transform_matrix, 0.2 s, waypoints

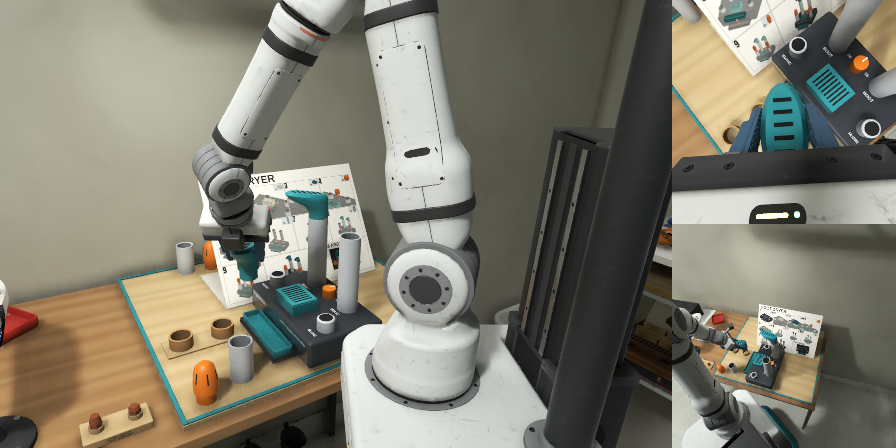R 343 -248 209, -6 -55 -83, -100 9 1, 46. Base. Camera 228 565 574, -6 -94 -35, -100 5 3
matrix: -0.070 -0.996 -0.061 0.343 -0.831 0.092 -0.548 -0.248 0.551 0.013 -0.834 0.209; gripper: 0.046
base: 0.000 0.000 0.000

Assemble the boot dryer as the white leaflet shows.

matrix: -0.204 -0.967 -0.153 0.318 -0.803 0.254 -0.538 -0.254 0.560 0.013 -0.829 0.230; gripper: 0.034
